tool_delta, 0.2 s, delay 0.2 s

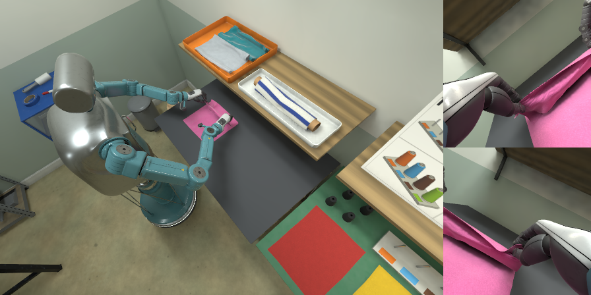R -102 1013 770, 13 86 50, 69 -44 57, 0, tips 13 51 120, 22 53 124, 4 58 126. L -245 1010 946, 42 89 16, -75 44 -50, 0, tips 14 -41 125, 22 -50 126, 4 -46 123. Base. Camera 1073, -11 86 50, 99 13 0

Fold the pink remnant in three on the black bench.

R500507496500500500500t505519489i497482491m501488494 L500492496t505464481i496524488m501508496
